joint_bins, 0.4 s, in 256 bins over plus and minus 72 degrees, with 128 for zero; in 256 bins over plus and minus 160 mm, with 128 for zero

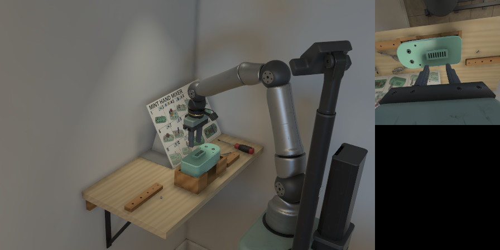R joints 27 17 18 106 -6 58 -5, 496 -95 175, 0 0 -100, 3 100 0, 42. Torso joints 529. Base. Camera -376 1331 1080, 48 -75 -44, -83 -55 4

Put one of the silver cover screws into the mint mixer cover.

121 148 125 114 123 123 137 51 128 128 128 128
